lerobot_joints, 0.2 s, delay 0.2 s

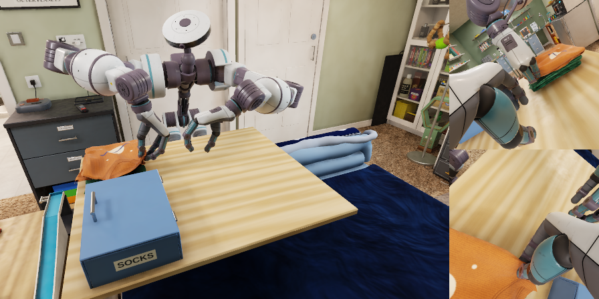R joints -21 133 58 93 118 -77 -55, 754 -300 948, 2 -47 -88, -1 88 -47, 1, tips 19 45 154, 25 67 155, 6 66 155. L joints 119 27 -70 84 114 -57 -38, 802 -115 964, 1 -34 -94, -4 94 -34, 45, tips 22 -25 153, 30 -90 154, 6 -91 154. Torso joints 267. Base. Camera 1668 -309 1407, -84 28 -46, 33 94 -2
{"right_j1.pos": -21.0, "right_j2.pos": 132.7, "right_j3.pos": 58.0, "right_j4.pos": 92.6, "right_j5.pos": 118.4, "right_j6.pos": -76.5, "right_j7.pos": -54.6, "right_grip.pos": 1, "right_thumb_x.pos": 19.2, "right_thumb_y.pos": 45.0, "right_thumb_z.pos": 154.3, "right_index_x.pos": 24.9, "right_index_y.pos": 66.9, "right_index_z.pos": 155.5, "right_middle_x.pos": 5.7, "right_middle_y.pos": 66.1, "right_middle_z.pos": 154.9, "left_j1.pos": 118.7, "left_j2.pos": 27.1, "left_j3.pos": -70.5, "left_j4.pos": 84.2, "left_j5.pos": 114.1, "left_j6.pos": -57.3, "left_j7.pos": -38.5, "left_grip.pos": 38, "left_thumb_x.pos": 21.6, "left_thumb_y.pos": -24.9, "left_thumb_z.pos": 153.1, "left_index_x.pos": 30.2, "left_index_y.pos": -90.4, "left_index_z.pos": 154.1, "left_middle_x.pos": 5.8, "left_middle_y.pos": -90.7, "left_middle_z.pos": 154.1, "t1.pos": 267.4, "forward.pos": 0.0, "left.pos": 0.0, "turn_left.pos": 0.0}

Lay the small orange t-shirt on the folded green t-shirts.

{"right_j1.pos": -18.8, "right_j2.pos": 128.7, "right_j3.pos": 59.2, "right_j4.pos": 92.3, "right_j5.pos": 121.7, "right_j6.pos": -76.7, "right_j7.pos": -52.7, "right_grip.pos": 0, "right_thumb_x.pos": 25.4, "right_thumb_y.pos": 78.8, "right_thumb_z.pos": 140.8, "right_index_x.pos": 29.1, "right_index_y.pos": 44.6, "right_index_z.pos": 146.5, "right_middle_x.pos": 6.6, "right_middle_y.pos": 55.8, "right_middle_z.pos": 149.6, "left_j1.pos": 118.7, "left_j2.pos": 27.1, "left_j3.pos": -70.5, "left_j4.pos": 84.2, "left_j5.pos": 114.1, "left_j6.pos": -57.3, "left_j7.pos": -38.5, "left_grip.pos": 38, "left_thumb_x.pos": 21.5, "left_thumb_y.pos": -24.6, "left_thumb_z.pos": 153.0, "left_index_x.pos": 30.2, "left_index_y.pos": -90.4, "left_index_z.pos": 154.1, "left_middle_x.pos": 5.8, "left_middle_y.pos": -91.2, "left_middle_z.pos": 154.3, "t1.pos": 267.4, "forward.pos": 0.0, "left.pos": 0.1, "turn_left.pos": 0.0}
